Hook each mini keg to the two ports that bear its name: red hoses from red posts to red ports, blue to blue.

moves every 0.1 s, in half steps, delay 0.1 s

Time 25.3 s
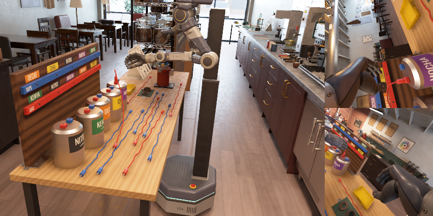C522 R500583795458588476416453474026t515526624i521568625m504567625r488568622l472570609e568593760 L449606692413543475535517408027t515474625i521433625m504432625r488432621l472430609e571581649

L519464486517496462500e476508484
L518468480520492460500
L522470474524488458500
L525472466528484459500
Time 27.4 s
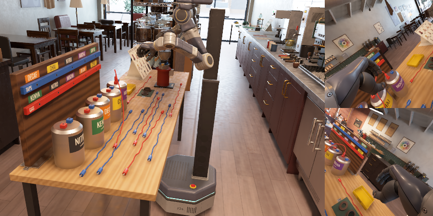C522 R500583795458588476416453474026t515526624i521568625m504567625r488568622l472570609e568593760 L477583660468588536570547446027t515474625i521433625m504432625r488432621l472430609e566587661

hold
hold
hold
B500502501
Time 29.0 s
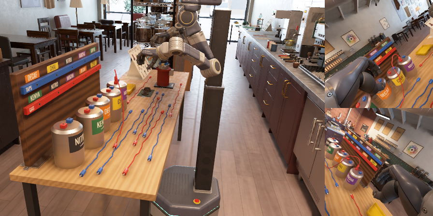C522 R490583744461588472419453466026t515526624i521568625m504567625r488568622l472570609e562593719 L481583608465588533575547453027t515474625i521433625m504432625r488432621l472430609e569586621

B493564520
B493565520
B493565520
B493564520
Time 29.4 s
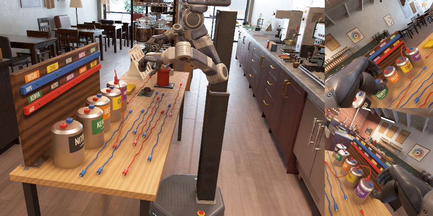C522 R487583710463588470421453461026t515526624i521568625m504567625r488568622l472570609e560593691 L486583574463588531577547458027t515474625i521433625m504432625r488432621l472430609e573587593

B493563519
B494561518
B494558518
B494555517
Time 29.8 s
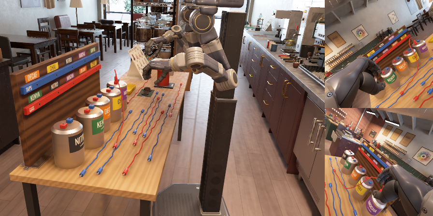C522 R486583682464588468423453457026t515526624i521568625m504567625r488568622l472570609e560593663 L492583546462588529579547462027t515474625i521433625m504432625r488432621l472430609e579587565

B495552516
B495548515
B495543513
B496537511
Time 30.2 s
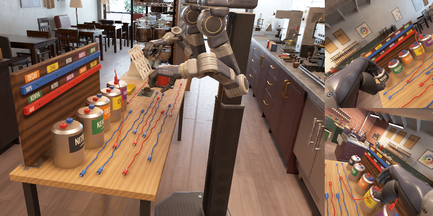C522 R486582651466588466426453452026t515526624i521568625m504567625r488568622l472570609e561593639 L500584516460588527581547467027t515474625i521433625m504432625r488432621l472430609e585587543

B497531510
B498525508
B499519506
B499513504
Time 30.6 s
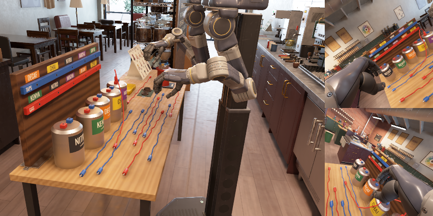C522 R487582636467588465427453450026t515526624i521568625m504567625r488568622l472570609e563593625 L505583501459588526582548469027t515474625i521433625m504432625r488432621l472430609e589586530

hold
hold
hold
hold
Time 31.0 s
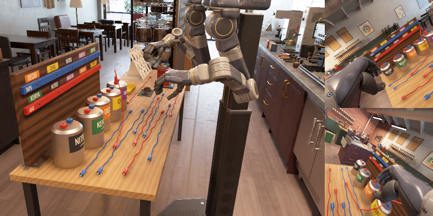C522 R487583634467588465427453450026t515526624i521568625m504567625r488568622l472570609e563593621 L506583499459588526583547469027t515474625i521433625m504432625r488432621l472430609e590586526

hold
hold
R485526469505506488500t500502500i500499500m500499500r500498500l500498500
R469552447510512473500t501504499r500497500l500497500
